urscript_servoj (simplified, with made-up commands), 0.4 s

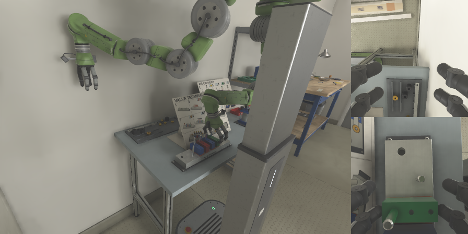R joints -73 -37 43 88 113 149 11, 157 -35 78, 0 -34 -94, -100 1 0, 82, tips 18 -49 147, 18 49 147, -18 43 146, -18 -43 147. L joints 30 32 57 24 120 148 -90, 559 478 345, 0 0 -100, 100 0 0, 68, tips 19 42 147, 18 -42 146, -18 -42 147, -18 41 146. Torso joints 840. Base. Camera -329 687 551, 69 -60 -40, -64 -77 4
right: servoj([-1.2723, -0.6527, 0.7544, 1.5419, 1.9696, 2.5987, 0.1897])
right: rq_move(90)
right: set_thumb([0.018, -0.049, 0.147])
right: set_index([0.018, 0.049, 0.147])
right: set_middle([-0.018, 0.043, 0.146])
right: set_ring([-0.018, -0.043, 0.147])
left: servoj([0.5299, 0.5498, 0.9921, 0.4236, 2.0948, 2.5790, -1.5771])
left: rq_move(118)
left: set_thumb([0.019, 0.042, 0.147])
left: set_index([0.018, -0.042, 0.146])
left: set_middle([-0.018, -0.042, 0.147])
left: set_ring([-0.018, 0.041, 0.146])
set_torso([0.840])
set_base([0.000, 0.000, 0.0000])

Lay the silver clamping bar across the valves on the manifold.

right: rq_move(82)
right: set_thumb([0.018, -0.052, 0.147])
right: set_index([0.018, 0.052, 0.147])
right: set_middle([-0.018, 0.052, 0.147])
right: set_ring([-0.018, -0.051, 0.147])
left: set_thumb([0.019, 0.041, 0.147])
left: set_middle([-0.018, -0.042, 0.146])
set_base([0.000, 0.000, -0.0001])
